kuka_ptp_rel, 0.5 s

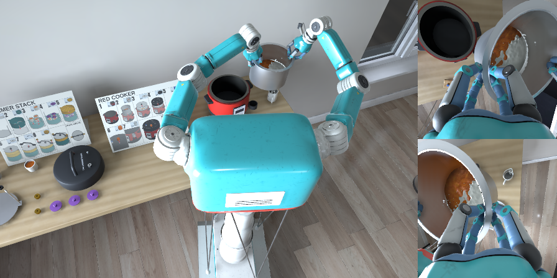R joints 70 50 -33 72 -97 94 -22, 596 -271 410, 24 35 -91, -53 -73 -42, 4, tips 0 -9 122, 8 0 124, 0 8 123, -9 0 123. L joints 92 7 -48 57 -117 88 30, 558 -92 416, 35 -24 -91, 76 -49 42, 5, tips 0 8 122, 10 0 123, 0 -11 123, -7 0 122. Torso joints 573. Base. Camera -574 166 1356, 59 -2 -80, -5 -100 -1

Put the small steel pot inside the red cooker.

R: PTP_REL {A1 0.00, A2 0.03, A3 0.08, A4 0.15, A5 0.27, A6 0.15, A7 -0.19}
R: GRIP(0.0)
R: SET_index({index_x 0.0, index_y 0.0, index_z 1.0})
L: PTP_REL {A1 -0.10, A2 0.28, A3 -0.01, A4 0.76, A5 -0.01, A6 0.26, A7 0.37}
L: GRIP(0.0)
L: SET_thumb({thumb_x -1.0, thumb_y 0.0, thumb_z -0.1})
L: SET_index({index_x 1.0, index_y 0.0, index_z 1.0})
L: SET_ring({ring_x 0.0, ring_y -1.0, ring_z 0.0})
SET_base({forward 33.4, left -9.4, turn_left 14.02})
